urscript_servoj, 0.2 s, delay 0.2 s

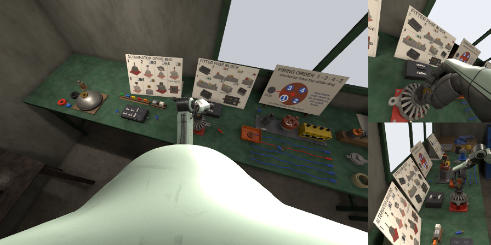R joints 2 7 111 -27 -89 41, 587 -101 171, 2 -1 -100, 65 -76 3, 13, tips 20 38 148, 32 68 150, 7 72 150, -14 52 67. Torso joints 715. Camera 97 -2 918, 50 -1 -87, -2 -100 0
servoj([0.0413, 0.1230, 1.9367, -0.4671, -1.5595, 0.7076])
rq_move(226)
set_thumb([0.020, 0.038, 0.148])
set_index([0.032, 0.068, 0.150])
set_middle([0.007, 0.072, 0.150])
set_ring([-0.014, 0.052, 0.067])
set_torso([0.715])

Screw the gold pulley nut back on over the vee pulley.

servoj([-0.0601, 0.2961, 1.6948, -0.7201, -1.9177, 1.3331])
rq_move(255)
set_thumb([0.020, 0.049, 0.145])
set_index([0.030, 0.062, 0.148])
set_middle([0.007, 0.060, 0.146])
